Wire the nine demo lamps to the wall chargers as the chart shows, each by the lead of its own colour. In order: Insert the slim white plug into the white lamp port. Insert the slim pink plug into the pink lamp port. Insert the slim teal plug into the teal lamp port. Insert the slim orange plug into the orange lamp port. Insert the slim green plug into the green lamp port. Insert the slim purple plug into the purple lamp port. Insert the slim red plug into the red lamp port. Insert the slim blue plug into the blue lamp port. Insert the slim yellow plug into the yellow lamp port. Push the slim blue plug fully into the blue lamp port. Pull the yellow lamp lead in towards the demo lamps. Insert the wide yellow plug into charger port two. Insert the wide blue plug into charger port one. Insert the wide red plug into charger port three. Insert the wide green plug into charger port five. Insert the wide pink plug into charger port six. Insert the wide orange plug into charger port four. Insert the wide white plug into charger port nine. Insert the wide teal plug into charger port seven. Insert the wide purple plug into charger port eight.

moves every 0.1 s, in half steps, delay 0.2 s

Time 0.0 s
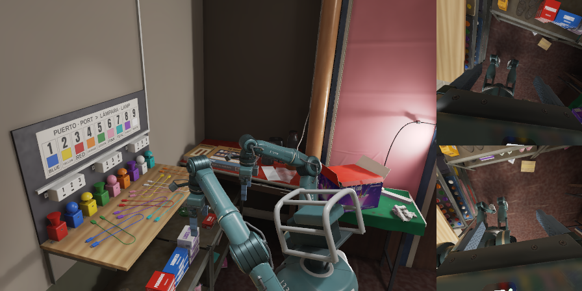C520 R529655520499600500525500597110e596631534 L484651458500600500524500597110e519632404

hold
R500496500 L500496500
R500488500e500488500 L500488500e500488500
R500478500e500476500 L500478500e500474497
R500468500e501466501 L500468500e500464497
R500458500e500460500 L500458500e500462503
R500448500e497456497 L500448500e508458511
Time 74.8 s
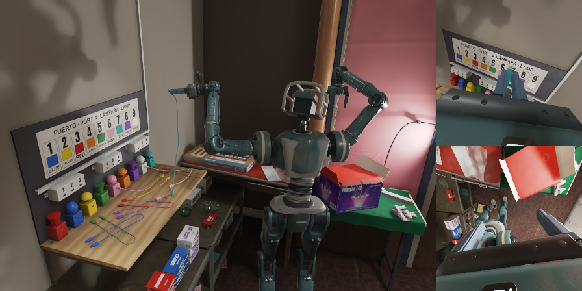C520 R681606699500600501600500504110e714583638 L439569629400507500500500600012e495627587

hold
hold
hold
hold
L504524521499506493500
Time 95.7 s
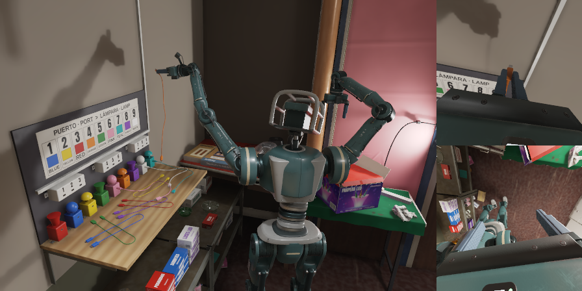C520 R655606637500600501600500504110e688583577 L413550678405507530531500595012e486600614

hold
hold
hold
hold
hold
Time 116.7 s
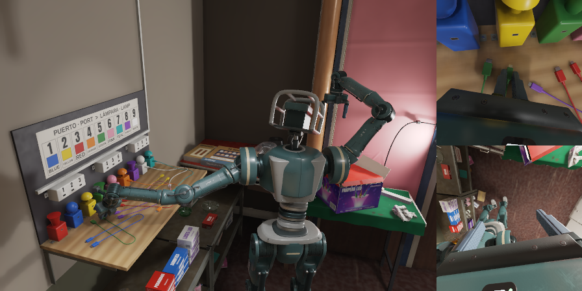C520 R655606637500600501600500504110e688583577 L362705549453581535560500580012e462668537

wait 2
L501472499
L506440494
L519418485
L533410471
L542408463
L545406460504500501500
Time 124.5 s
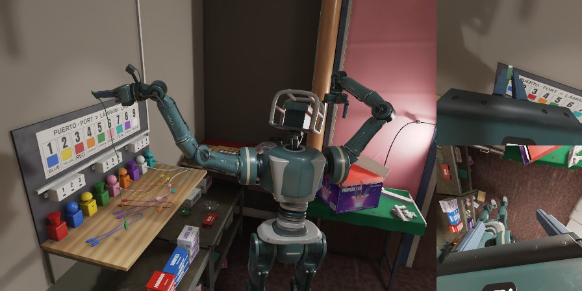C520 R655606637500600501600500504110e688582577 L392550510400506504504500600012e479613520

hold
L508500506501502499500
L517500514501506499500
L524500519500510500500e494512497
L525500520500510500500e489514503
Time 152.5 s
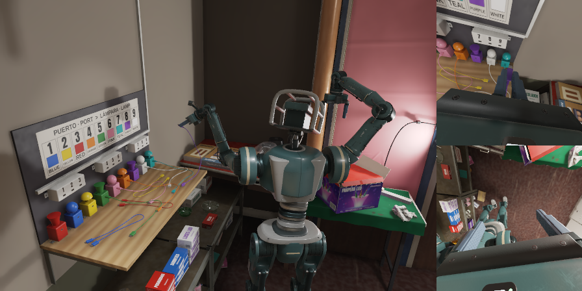C520 R655606637500600501600500504110e688582576 L441630676421555528534500594012e514667642

L441586456493500481500
L443588458493500481500
L444588459493500481500
L444586459493500481500
L443586458493500481500
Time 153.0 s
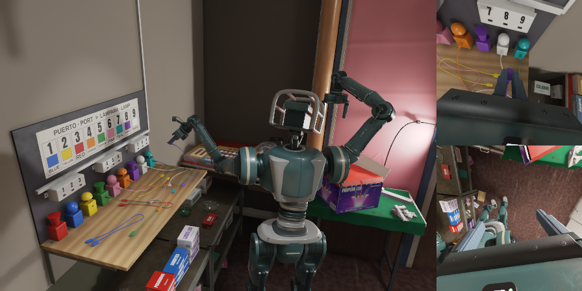C520 R655606637500600501600500504110e688582577 L425654665432569525534500594012e506676637

L440584458493498481500
L437582461493500484500
L433578462497500489500
L430574462500500494500
L427570465
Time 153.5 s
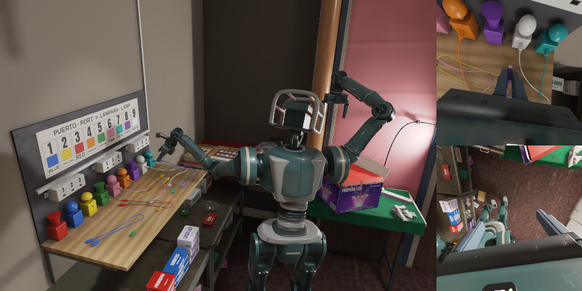C520 R655606637500600501600500504110e688582576 L409677654445581520534500594012e497681630

L427562473
L431552483500496500500
L445536497
L460518508500496503500
L480504508
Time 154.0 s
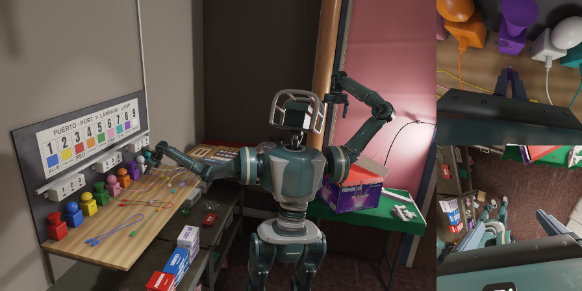C520 R655606637500600501600500504110e688582576 L390694646446582519533499595012e487683622

hold
hold
L500500500
hold
hold
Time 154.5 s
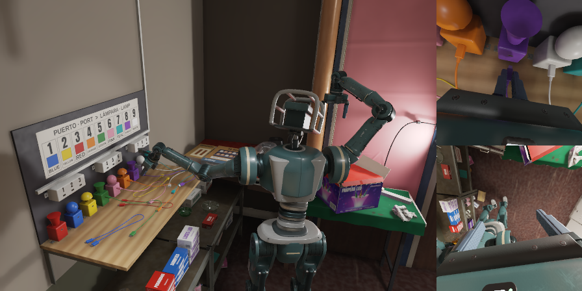C520 R655606637500600501600500504110e688582577 L386695647445581519531500595012e484681621

hold
hold
hold
hold
hold
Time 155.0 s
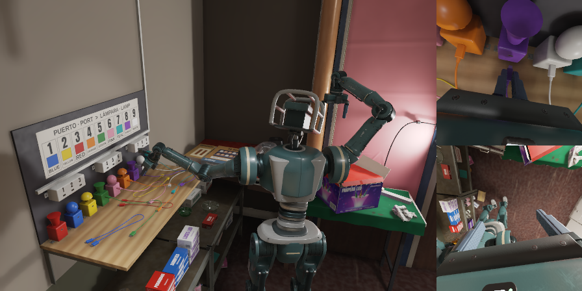C520 R655606637500600501600500504110e688582577 L386695647445581519531500595012e484681621

L490498501
L480496502
L480496502
L489500503
L493500501
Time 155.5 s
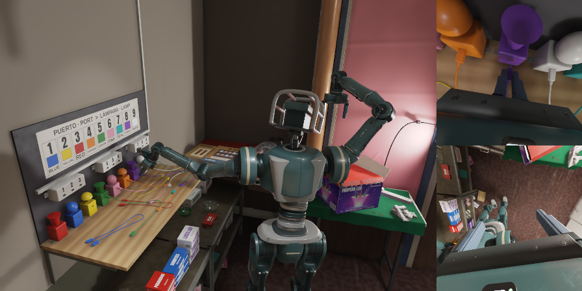C520 R655606637500600501600500504110e688582577 L383695648445582518531500595012e482679620

L493502501
L490502504
L490502504
L489500505
L484502507
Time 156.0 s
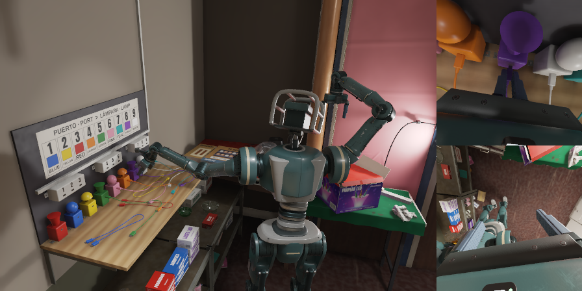C520 R655606637500600501600500504110e688582577 L381695648446582518531500595012e480677620

L481502507
L479502507
hold
L479504507
hold
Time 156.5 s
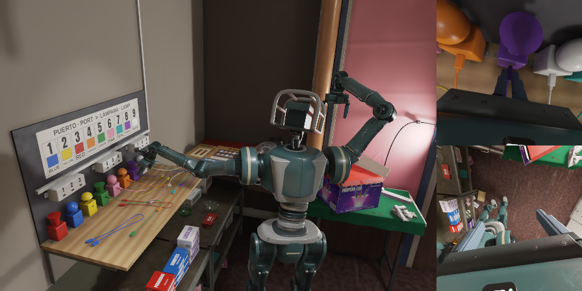C520 R656606636500600501600500504110e688582576 L381695648448583517531500595012e478675619

hold
L494502503
L511500497
L523502495
L528500495501498501500
L518498496
L507502499
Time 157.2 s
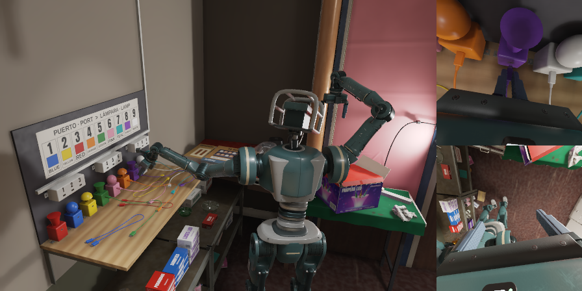C520 R655606637500600501600500504110e688582577 L383696648445581519532500595012e482680620

hold
hold
hold
hold
hold
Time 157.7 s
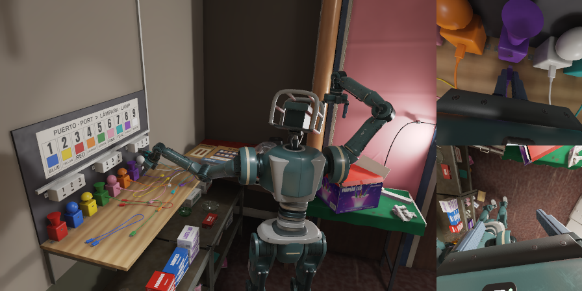C520 R655606637500600501600500504110e688582577 L386696647445581519531499595012e484681621

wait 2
L490496501
L482494501
L482496501
L489500503
L491502503
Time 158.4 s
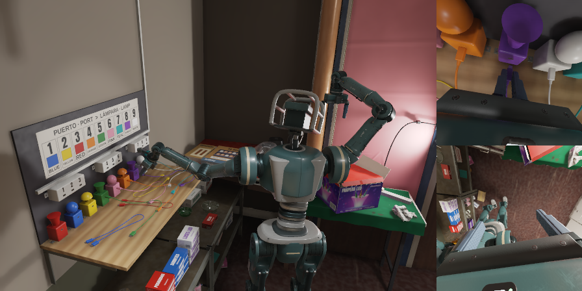C520 R655606637500600501600500504110e688582577 L384695647445581518530499595012e482680620

L491502503
L491502503
L491500503
L490502504
L486502505
